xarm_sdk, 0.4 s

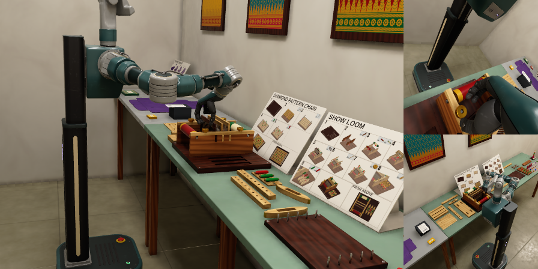R 411 -299 968, 1 0 -100, -54 84 0, 38, tips 15 20 124, 24 73 126, 6 73 125, -10 40 66, -21 39 60. Base. Camera -187 -1879 1348, 34 91 -25, 94 -33 5
arm.set_servo_cartesian([411.1, -299.0, 968.5, -179.7, 0.3, -147.6])
arm.set_gripper_position(335)
arm.move_thumb(14.6, 20.2, 124.1)
arm.move_index(23.8, 72.9, 125.5)
arm.move_middle(6.3, 73.2, 125.4)
arm.move_ring(-9.6, 40.4, 65.7)
arm.move_little(-21.3, 39.5, 59.5)
base.move(0.0, 0.0, 0.0)

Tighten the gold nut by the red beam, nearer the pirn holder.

arm.set_servo_cartesian([409.3, -298.9, 942.7, -179.8, -0.2, -146.9])
arm.move_thumb(14.3, 19.6, 124.1)
arm.move_index(23.7, 72.3, 125.8)
arm.move_middle(5.4, 73.6, 125.4)
arm.move_ring(-9.6, 40.2, 65.2)
arm.move_little(-21.2, 39.5, 59.6)
base.move(0.0, 0.1, 0.0)
